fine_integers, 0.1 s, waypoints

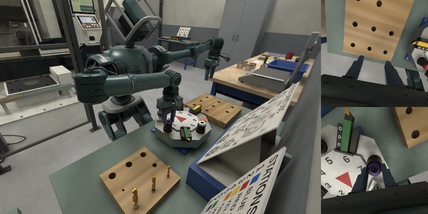R 386 -112 938, 0 0 -100, -39 -92 0, 32. L 387 337 1038, -1 0 -100, -13 -99 0, 53. Base. Camera 687 -593 1350, -51 69 -51, 79 61 4
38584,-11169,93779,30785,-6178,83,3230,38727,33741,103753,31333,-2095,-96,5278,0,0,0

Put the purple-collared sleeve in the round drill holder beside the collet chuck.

38584,-11169,93779,30769,-6284,59,4530,38785,33793,103660,31334,-2095,-95,5278,-64,-23,-2
